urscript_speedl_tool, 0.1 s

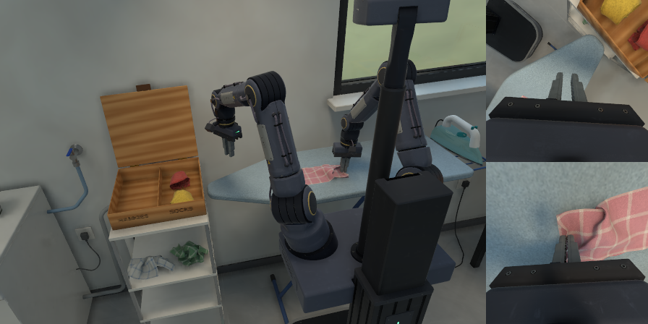R 375 847 1246, -7 100 0, -100 -7 1, 3. L -100 673 1150, 0 100 0, -72 0 69, 15. Base. Camera 1745, -4 53 85, 100 7 0

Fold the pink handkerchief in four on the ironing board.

speedl(in_tool([0.000, -0.002, -0.027, -0.05, 0.00, 0.00]), a=5) # right
rq_move(186) # right
speedl(in_tool([0.000, 0.000, 0.000, 0.00, 0.00, 0.00]), a=5) # left
rq_move(221) # left
set_base([0.000, 0.000, 0.00])
